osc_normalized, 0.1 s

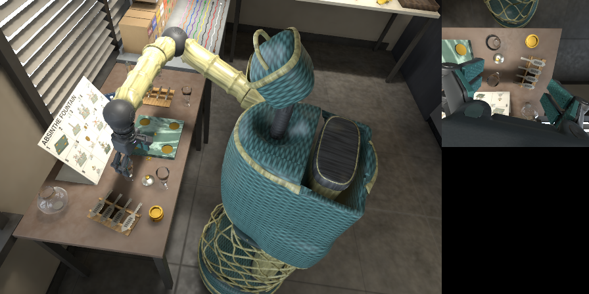R 487 177 1057, 0 1 -100, 0 100 1, 112. Base. Camera 34 593 1869, 19 -59 -78, -92 -39 7

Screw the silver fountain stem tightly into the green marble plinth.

[0.097, -0.114, -0.011, 0.000, 0.000, 0.000, -1.00, 0.000, 0.000, 0.000]
